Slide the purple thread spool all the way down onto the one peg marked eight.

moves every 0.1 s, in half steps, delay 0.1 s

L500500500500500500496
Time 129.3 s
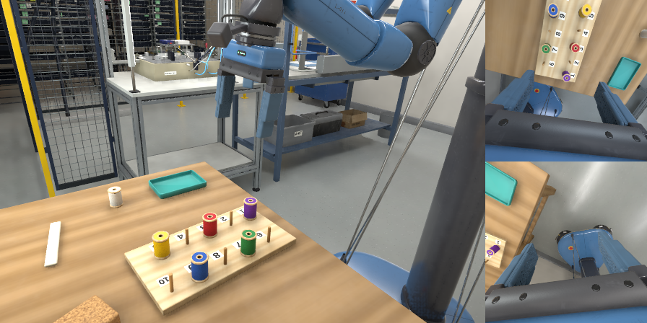C524 R506540482495600498526503597094e583497509 L499539382488599500432491573094e575508410

L502508506498502502500
L506520514492504506488
L511538524486504512500
L515558536483506519482
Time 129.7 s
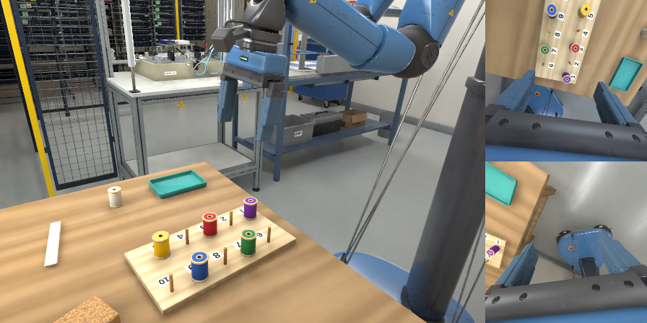C524 R506540482495600498526503597094e583497509 L499544385483598495434492575082e581510414

L517570539479510523500
L517576539477510525491
L513582538477510525500
L511586534477508525493
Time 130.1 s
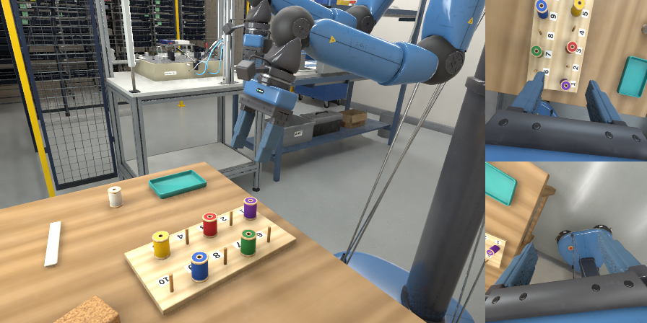C524 R506540482495600498526503597094e583497509 L503561394466592481441495581065e601513421

L511584530477508525500
L509578524479506523497
L507562518483506519500
L504544514488504514500
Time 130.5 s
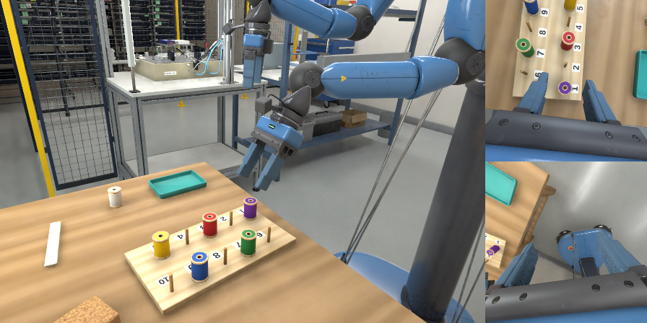C524 R506540482495600498526503597094e583497509 L505577399451581469446499584055e612513422

L502526508494502508500
hold
hold
L500502500500500500494
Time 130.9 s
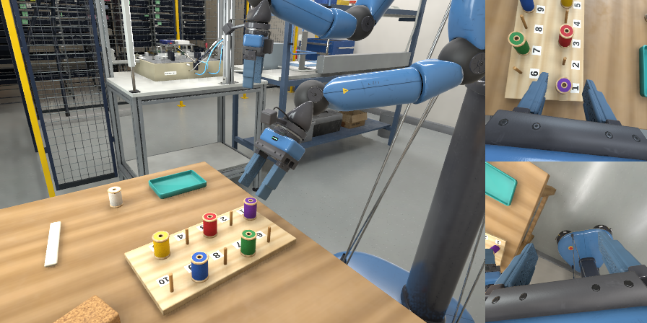C524 R506540482495600498526503597094e583497509 L505581400448579467447500585055e613513422

L494516494
L488532490500500500488
L484542489
L484546489
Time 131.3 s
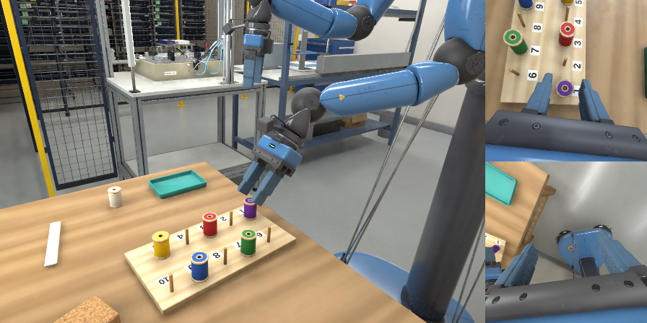C524 R506540482495600498526503597094e583497509 L503587398448579467446500584043e608513422

L490540492
L494528496
L498514498
hold
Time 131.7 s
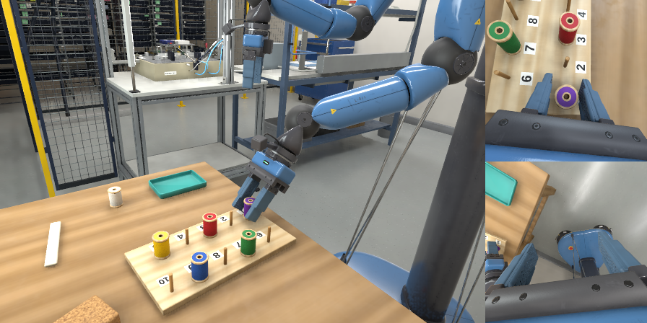C524 R506540482495600498526503597094e583497509 L501594397448579467447500585043e604514421

hold
L502500500500500500460
L502500500500500500460
L500500500500500500460
hold
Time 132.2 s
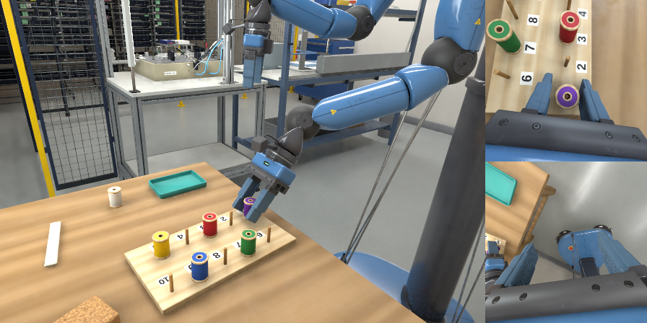C524 R506540482495600498526503597094e583497509 L501594397448579467447500585043e604514421

hold
L502498500500500500470
hold
hold
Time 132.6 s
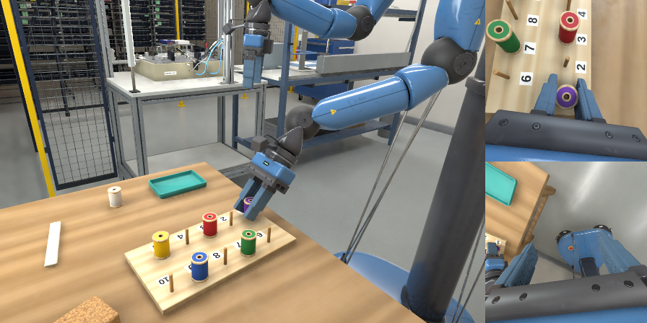C524 R506540482495600498526503597094e583497509 L501594397448579467447500585029e604514422

L500500500
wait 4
L500492500
L500482500
L500476500
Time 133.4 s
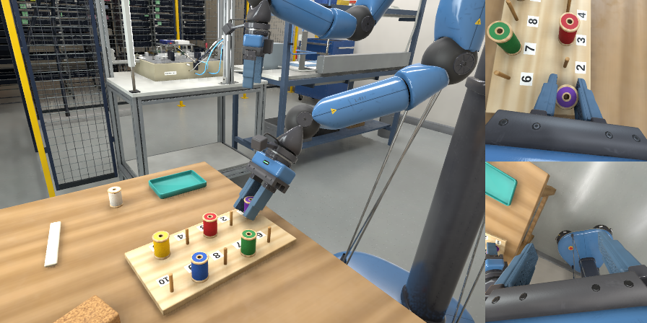C524 R506540482495600498526503597094e583497509 L501592397448579467447500585029e605514422

L500470500
L502464500
L502462500
L498456490498498500500
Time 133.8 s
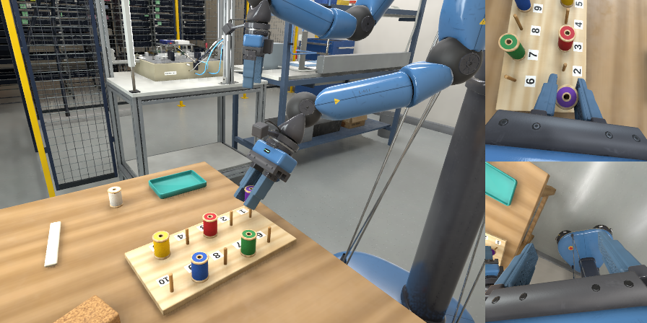C524 R506540482495600498526503597094e583497509 L501584397448579467447500585029e607513422

L491450476500496500500
L484456450500496500500
L476468427500496500500
L471482413500496500500
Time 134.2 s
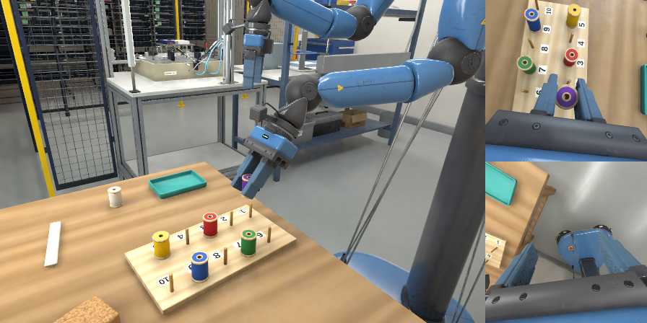C524 R506540482495600498526503597094e583497509 L498575387449579466444500583029e605514422

L473494411498496500500
L473504411498496500500
L473510415500496500500
L478518429500496500500
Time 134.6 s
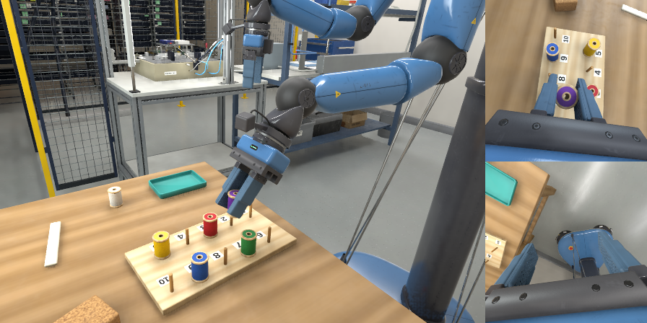C524 R506540482495600498526503597094e583497509 L491576367450579464442500581029e594513417

L484528448498496500500
L491530470498496500500
L498526488
L500514498
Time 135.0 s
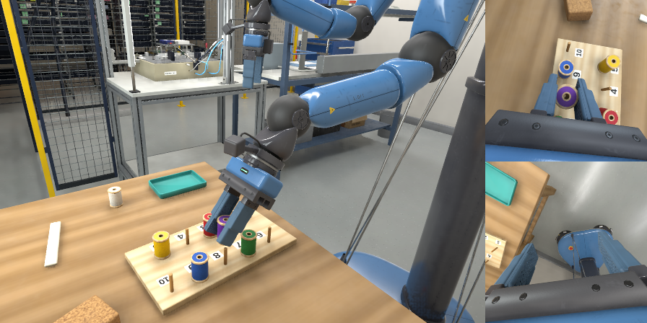C524 R506540482495600498526503597094e583497509 L489582359451578463440500580029e587512414

hold
hold
hold
L500500500
L500504500502500498500
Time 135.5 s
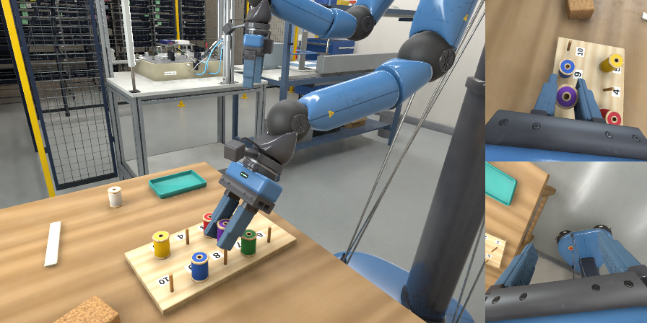C524 R506540482495600498526503597094e583497509 L489583359451578463440500580029e587512414

L502508502506500496500
L502510504508500496500
L502510502504500496500
L502508500
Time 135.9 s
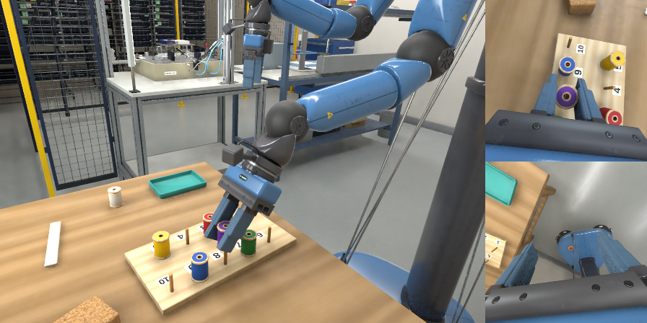C524 R506540482495600498526503597094e583497509 L489585360453581466440499580029e585511413

L500506500
L500504500
L500506500
L502508500
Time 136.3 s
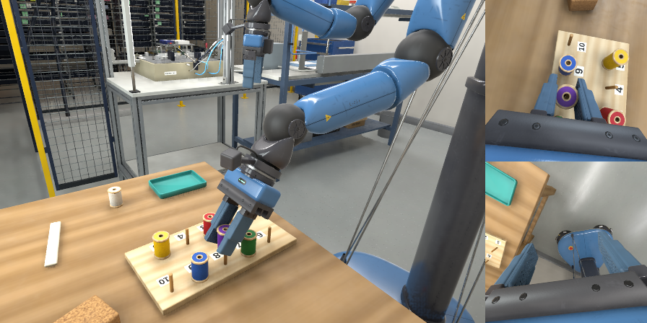C524 R506540482495600498526503597094e583497509 L489586360453581465440499580029e585511412

L500508500
L500508500
L500510500
L500510500
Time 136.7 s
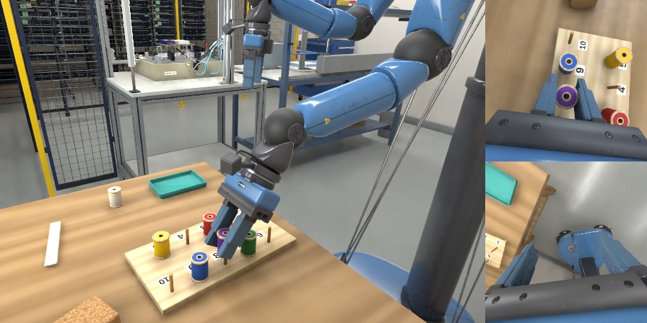C524 R506540482495600498526503597094e583497509 L489589360453581465440499580029e584511412

L500510500
L500510500
L500510500
L502510502
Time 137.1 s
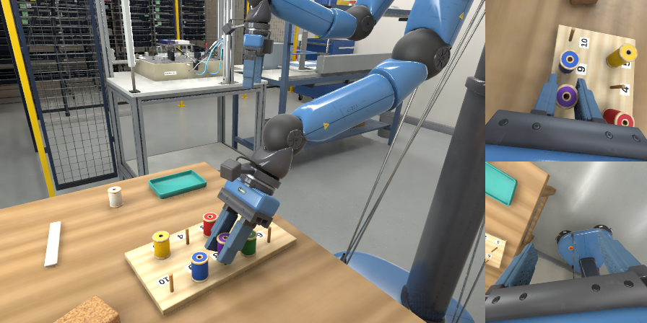C524 R506540482495600498526503597094e583497509 L489591360453581465440500580029e583510411

L502510502
L500512500
L500512500
L500510500
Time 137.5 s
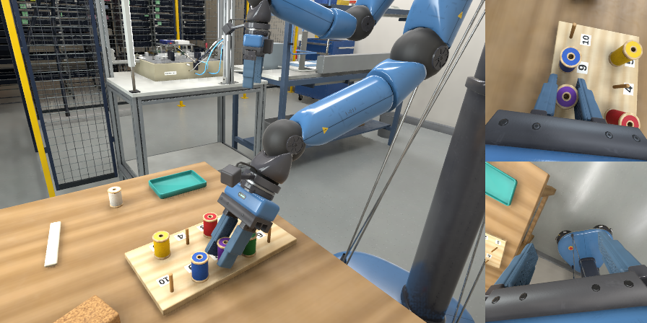C524 R506540482495600498526503597094e583497509 L489593360453581465440499580029e581510411

hold
L502504500
hold
hold
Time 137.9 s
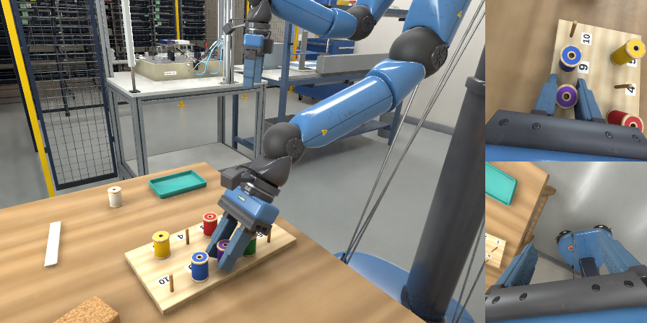C524 R506540482495600498526503597094e583497509 L489594360453581465440499580029e581510411

L500500500
hold
hold
hold
L500500500500500500513
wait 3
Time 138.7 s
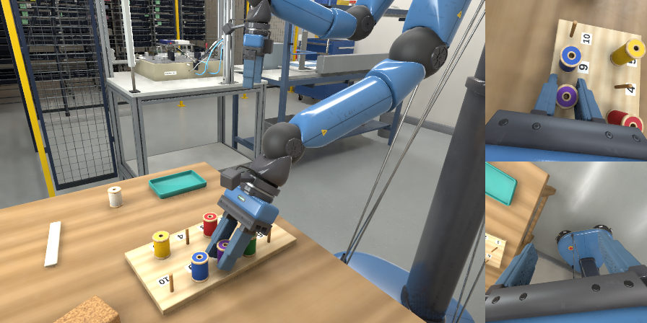C524 R506540482495600498526503597094e583497509 L489594360453581465440499580036e581510411

hold
hold
L500496500
L500484500
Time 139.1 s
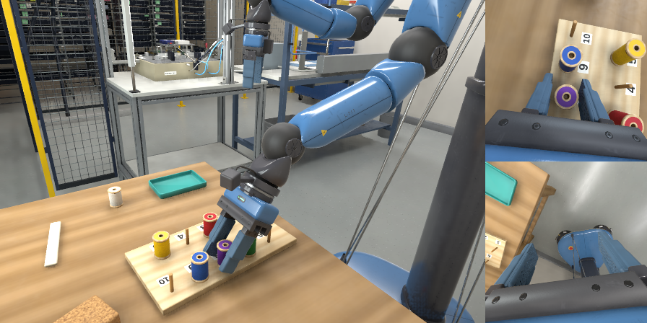C524 R506540482495600498526503597094e583497509 L489593360453581465440499580042e581510411

L502466500500500500504
L506442504
L514426510500500500507
L523422517
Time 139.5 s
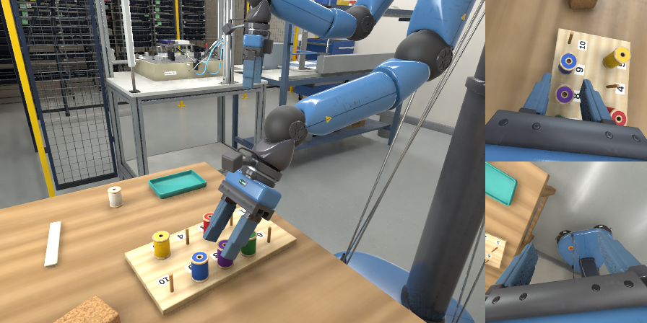C524 R506540482495600498526503597094e583497509 L491580361453581465440500580053e588512414

L531430523500500500503
L527450521
L518470513
L508486506
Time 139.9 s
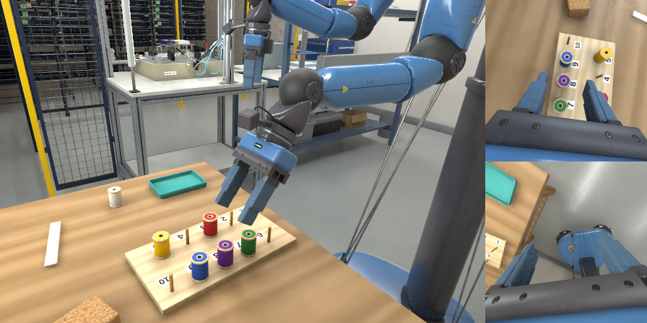C524 R506540482495600498526503597094e583497509 L496570365453581465440499580056e596513418

hold
hold
L500498500
hold
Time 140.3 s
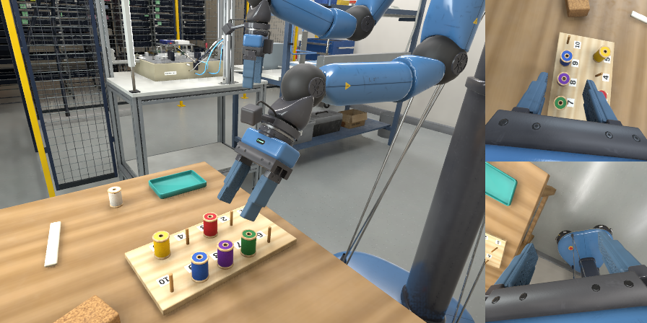C524 R506540482495600498526503597094e583497509 L496570365453581465440500580056e596513418

hold
hold
hold
hold
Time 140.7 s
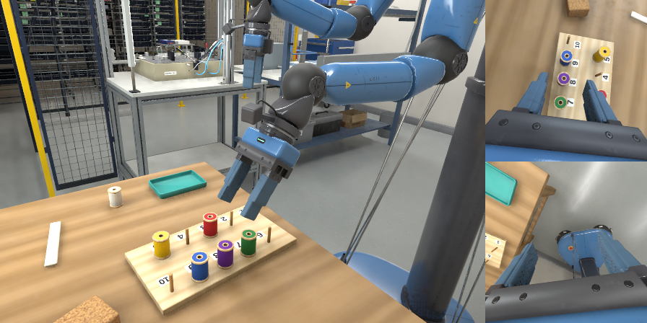C524 R506540482495600498526503597094e583497509 L496570365453581465440500580056e596513418

hold
L500500500
hold
hold
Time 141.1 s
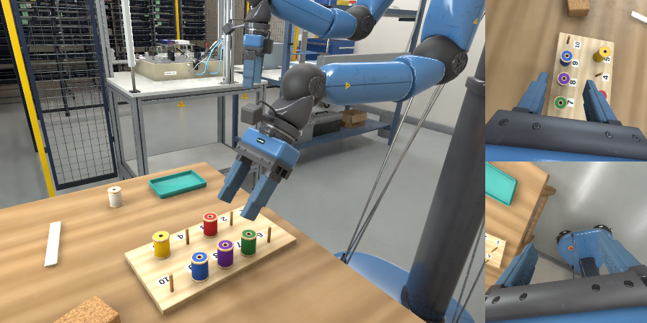C524 R506540482495600498526503597094e583497509 L496570365453581465440500580056e596513418

hold
hold
hold
hold
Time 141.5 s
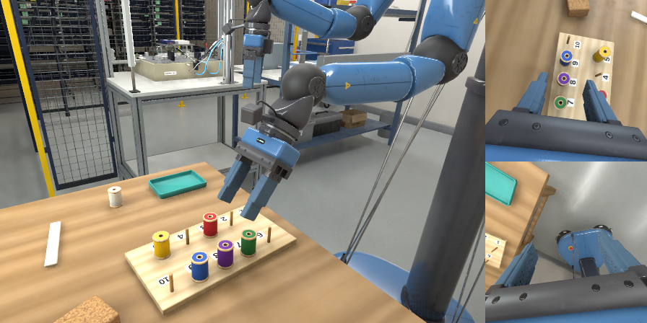C524 R506540482495600498526503597094e583497509 L496570365453581465440500580056e596513418

done
